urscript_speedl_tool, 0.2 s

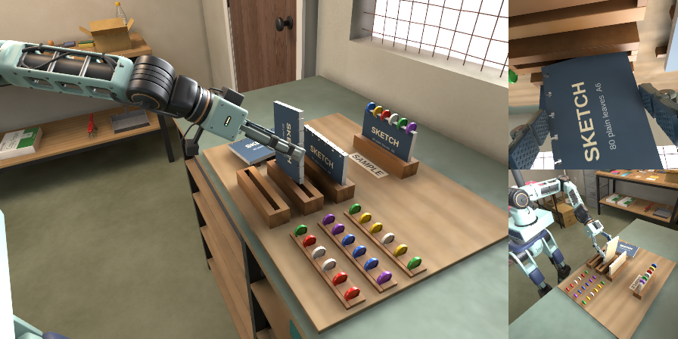R 35 342 585, 76 60 24, -41 16 90, 104. Base. Camera 457, -4 56 83, 100 7 0

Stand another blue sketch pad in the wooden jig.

speedl(in_tool([0.014, 0.001, 0.002, 0.00, 0.00, 0.00]), a=5)
rq_move(73)
set_base([0.000, 0.000, 0.00])
